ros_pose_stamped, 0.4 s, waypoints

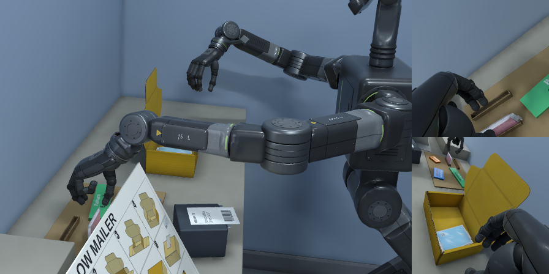R 491 -317 1023, -1 24 -97, 66 73 17, 39, tips 15 20 125, 21 74 125, 4 74 125, -12 75 121, -28 77 109. L 688 340 924, 0 -2 -100, -100 3 0, 36, tips 15 -22 124, 24 -72 126, 6 -73 125, -10 -40 66, -21 -39 59. Base. Camera 404 1346 1502, 4 -93 -37, -99 -7 8
right_pose: {position: {x: 0.4912, y: -0.3168, z: 1.0231}, orientation: {x: -0.349, y: -0.929, z: -0.111, w: 0.049}}
right_gripper: {position: 0.0393}
right_thumb: {thumb_x: 0.0149, thumb_y: 0.0197, thumb_z: 0.1245}
right_index: {index_x: 0.0209, index_y: 0.0741, index_z: 0.1253}
right_middle: {middle_x: 0.0042, middle_y: 0.0739, middle_z: 0.1250}
right_ring: {ring_x: -0.0120, ring_y: 0.0751, ring_z: 0.1212}
right_little: {little_x: -0.0277, little_y: 0.0769, little_z: 0.1092}
left_pose: {position: {x: 0.6879, y: 0.3401, z: 0.9239}, orientation: {x: 0.698, y: -0.716, z: 0.008, w: 0.005}}
left_gripper: {position: 0.0356}
left_thumb: {thumb_x: 0.0151, thumb_y: -0.0215, thumb_z: 0.1243}
left_index: {index_x: 0.0238, index_y: -0.0717, index_z: 0.1255}
left_middle: {middle_x: 0.0061, middle_y: -0.0726, middle_z: 0.1254}
left_ring: {ring_x: -0.0096, ring_y: -0.0400, ring_z: 0.0660}
left_little: {little_x: -0.0211, little_y: -0.0387, little_z: 0.0593}
base: {forward: 0.0000, left: 0.0000, turn_left: 0.000}

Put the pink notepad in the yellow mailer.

right_pose: {position: {x: 0.4913, y: -0.3168, z: 1.0230}, orientation: {x: -0.349, y: -0.929, z: -0.111, w: 0.050}}
right_gripper: {position: 0.0400}
right_thumb: {thumb_x: 0.0148, thumb_y: 0.0199, thumb_z: 0.1245}
right_index: {index_x: 0.0210, index_y: 0.0745, index_z: 0.1252}
right_middle: {middle_x: 0.0042, middle_y: 0.0743, middle_z: 0.1251}
right_ring: {ring_x: -0.0121, ring_y: 0.0758, ring_z: 0.1212}
right_little: {little_x: -0.0278, little_y: 0.0775, little_z: 0.1093}
left_pose: {position: {x: 0.6844, y: 0.3409, z: 0.8650}, orientation: {x: 0.704, y: -0.710, z: 0.003, w: 0.009}}
left_gripper: {position: 0.0367}
left_thumb: {thumb_x: 0.0149, thumb_y: -0.0210, thumb_z: 0.1243}
left_index: {index_x: 0.0239, index_y: -0.0716, index_z: 0.1256}
left_middle: {middle_x: 0.0061, middle_y: -0.0735, middle_z: 0.1254}
left_ring: {ring_x: -0.0097, ring_y: -0.0403, ring_z: 0.0654}
left_little: {little_x: -0.0208, little_y: -0.0387, little_z: 0.0593}
base: {forward: -0.0002, left: -0.0002, turn_left: 0.000}
